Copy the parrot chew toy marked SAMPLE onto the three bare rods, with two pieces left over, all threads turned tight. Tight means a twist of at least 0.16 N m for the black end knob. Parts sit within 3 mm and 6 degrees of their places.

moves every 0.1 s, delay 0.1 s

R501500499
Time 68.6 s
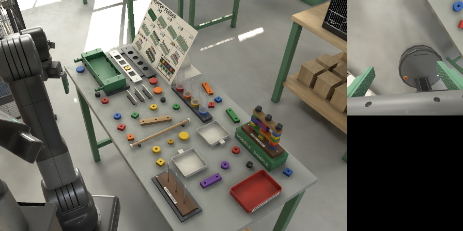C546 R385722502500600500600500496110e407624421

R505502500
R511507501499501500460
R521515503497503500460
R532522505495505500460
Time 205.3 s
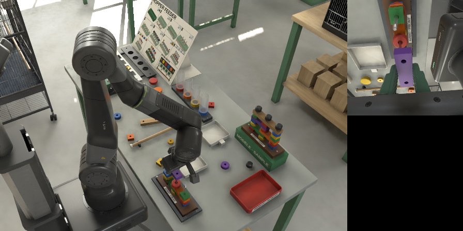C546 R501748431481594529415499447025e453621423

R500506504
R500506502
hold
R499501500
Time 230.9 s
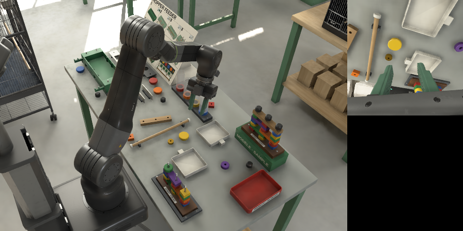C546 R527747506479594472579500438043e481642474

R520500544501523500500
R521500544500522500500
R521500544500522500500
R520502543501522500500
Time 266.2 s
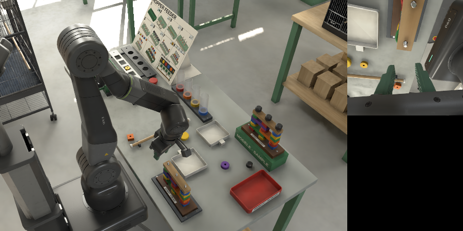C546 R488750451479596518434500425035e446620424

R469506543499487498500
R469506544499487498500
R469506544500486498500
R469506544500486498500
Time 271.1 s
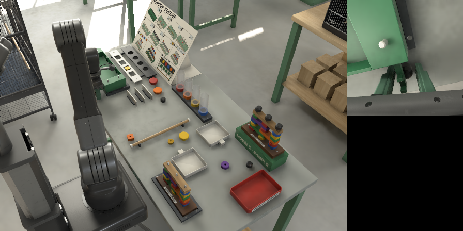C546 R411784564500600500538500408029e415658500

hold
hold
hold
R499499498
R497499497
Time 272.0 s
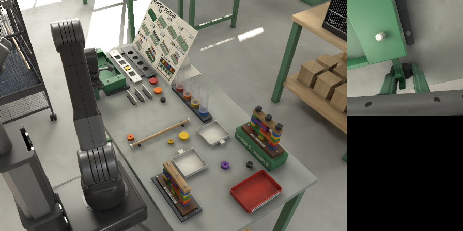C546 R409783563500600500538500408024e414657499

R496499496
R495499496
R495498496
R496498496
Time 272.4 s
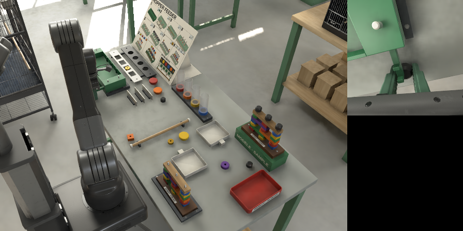C546 R407783562500600500538500408024e413657498

R496499496
R496499496
R496499496
R496499496
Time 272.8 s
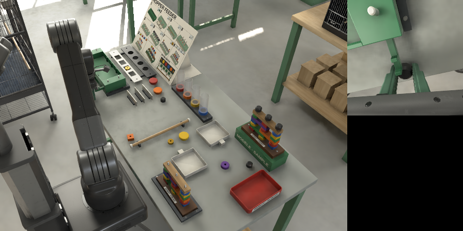C546 R405783560500600500538500408024e411656497

R496498497
R496498497
R495498496
R495498496
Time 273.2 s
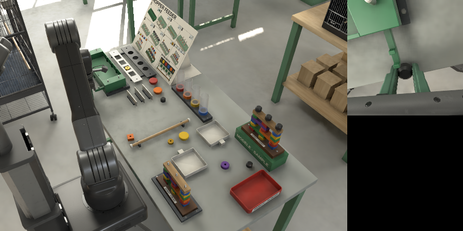C546 R403782559500600500538500408024e410656496

R497497497
R500495498
R501494499
R500494499
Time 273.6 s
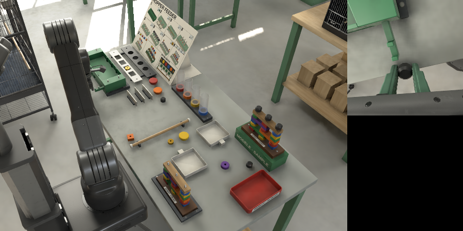C546 R401781558500600500539500408024e410655495

hold
hold
R501498500500499500500
R502492499500495500500
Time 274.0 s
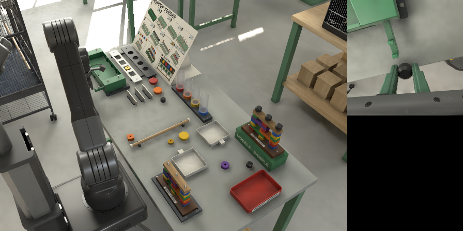C546 R401780558500600500538500408024e410654495

R504485496500490500500
R509480487500484500500
R516479479500478500500
R523484471500476500500
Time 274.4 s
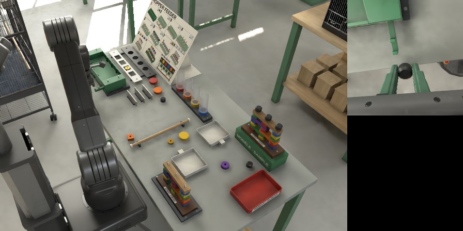C546 R404773555500600500556500417024e414647488

R527490466500476500500
R528492464500475500500
R528492463500475500500
R528492463499476500500
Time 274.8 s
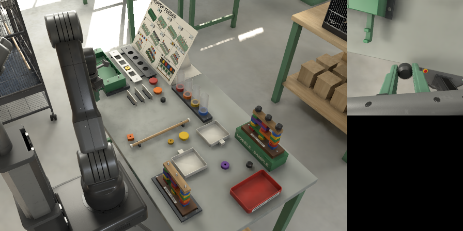C546 R414769542500600501580500440024e419640481

R528492463499476500500
R529492463500475500500
R529492463500475499500
R529492464500476499500
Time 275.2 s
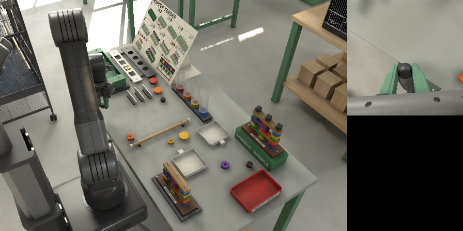C546 R428765523499600500598501479024e428631467

R528492464500476500500
R528492463499475500500
R528492463499475499500
R528492464500476499500
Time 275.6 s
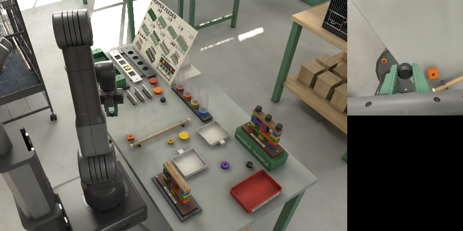C546 R438762509499600500599501512024e433626458

R528492464500476500500
R528492463500475500500
R529492463500475499500
R529492463500475499500
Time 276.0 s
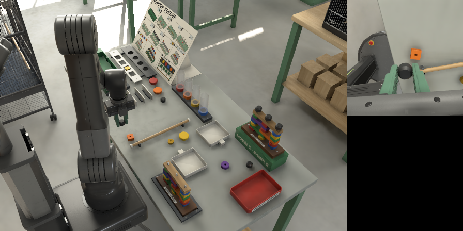C546 R452758491499600501585500552024e440622440

R528492463499475500500
R528492464499476499500
R529492464500476499500
R529492463500475499500
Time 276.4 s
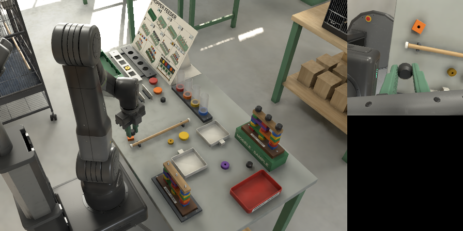C546 R464755475499600500560500580024e441620426

R529492464500475499500
R528493464499475499500
R528493464499476499500
R529492464499476499500
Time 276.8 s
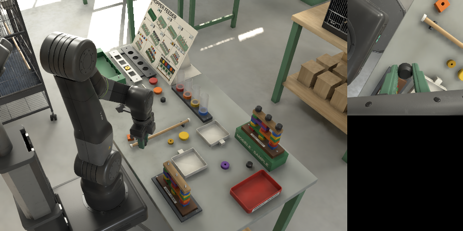C546 R475752460499600501530499595024e439620417

R529492465499476499500
R527493467499477499500
R524493471499480499500
R518495480499486499500
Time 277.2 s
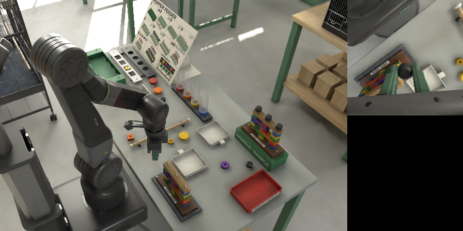C546 R487749445499600501495499600024e434620415

R511497488499491500500
R506499495
R502499499
hold
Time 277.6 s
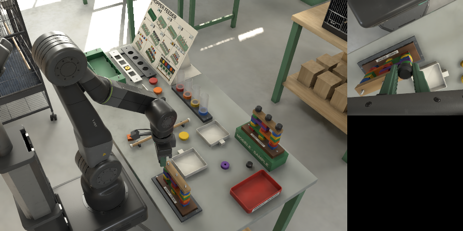C546 R492747438500600500480500598024e434620417

R500500500
R501501500
R506501502
R511501504
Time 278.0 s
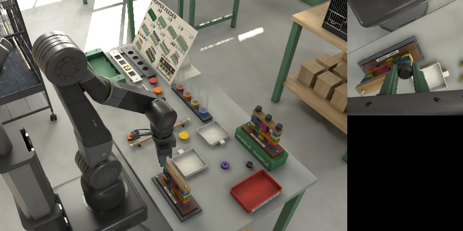C546 R492747438500600500480500598024e435620418

R513504505
R511506504
R506506502
R502505500
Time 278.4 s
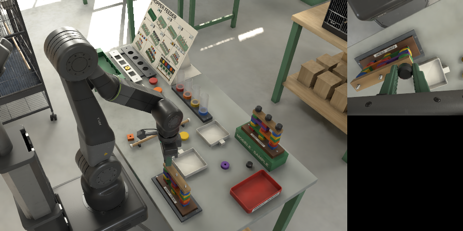C546 R497749440499600500480500598024e440620421

R500505500
R499505500
R500505500
hold
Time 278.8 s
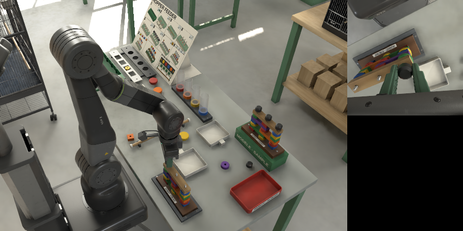C546 R497752440500600500480500598024e443620423

hold
hold
R500501500500523500500
R500501500500546500500
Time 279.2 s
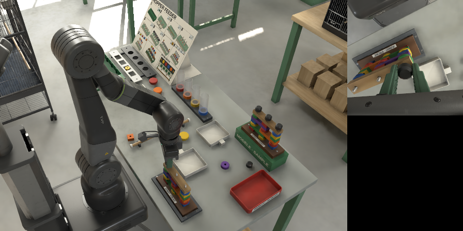C546 R497752440500600500494500600024e443620423

R500501500500554500500
R500501500500555500500
R501501500500555500500
R501501500500555500500
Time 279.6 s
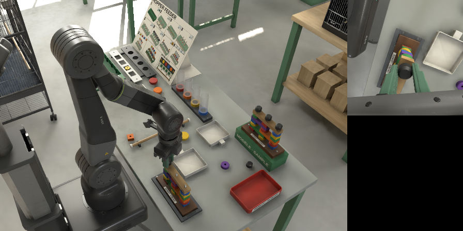C546 R497752440500600500569500572024e443620423

R500501500500555500500
R500501500500555500500
R500501500500555501500
R500501500500555501500
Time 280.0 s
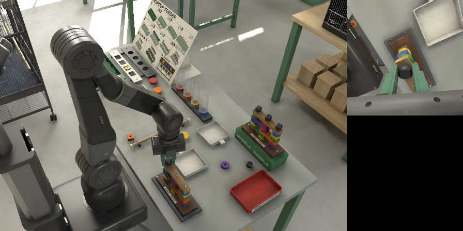C546 R497752440500600500600500498024e443620423

R500501500500555500500
R500501500500555500500
R500501500500555500500
R500501500500556500500
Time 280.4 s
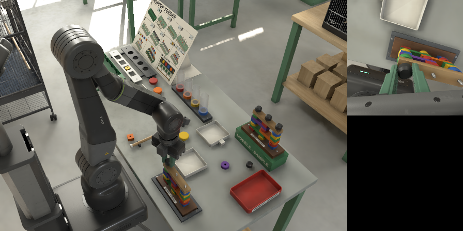C546 R497752440500600500566500424024e443620423

R500501500500556500500
R500501500500555500500
R500501500500555500500
R500501500500555500500
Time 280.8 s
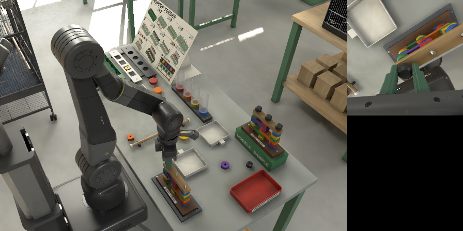C546 R497752440500600500487500401024e443620423

R500501500500555500500
R500501501500555500500
R500501501500555500500
R500501501500555500500
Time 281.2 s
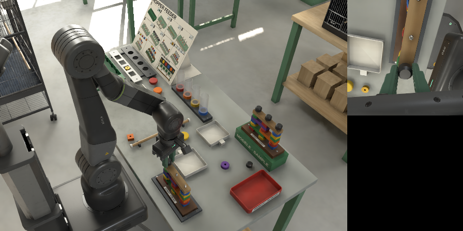C546 R497752440500600500418500442024e443620423

R500501501500556500500
R500501501500556500500
R500501501500555500500
R500501501500553500500
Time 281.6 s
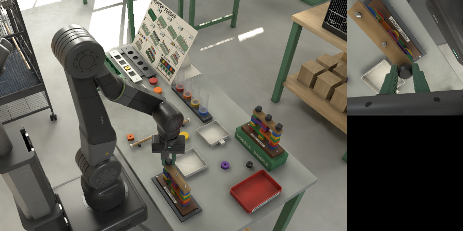C546 R497752440500600500403500522024e443620423

R500501500500544500500
R500501500500533500511
R500501501500519500500
hold
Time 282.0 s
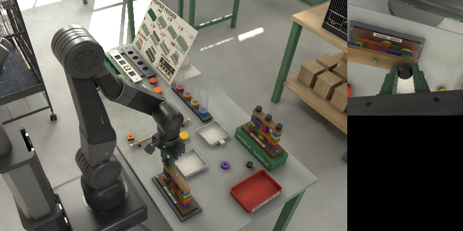C546 R497752440500600500425500567025e443620423

hold
R500500500500496500500
R500499500500477500500
R500499500500457500500
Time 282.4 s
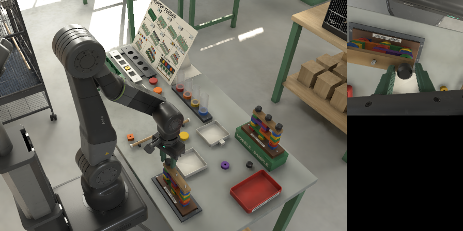C546 R497752440500600500417500555035e444620424

R500500500500447500500
R500500500500445500500
R500500500500446500500
R500500500500446500500
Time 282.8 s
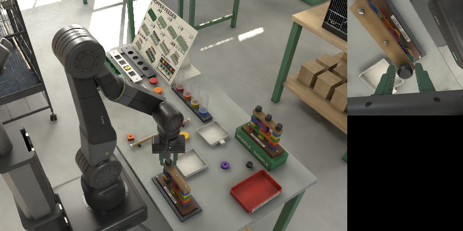C546 R497752440500600500403500477035e443620424

R500500500500445500500
R500500500500445500500
R500500500500446500500
R500500500500446501500
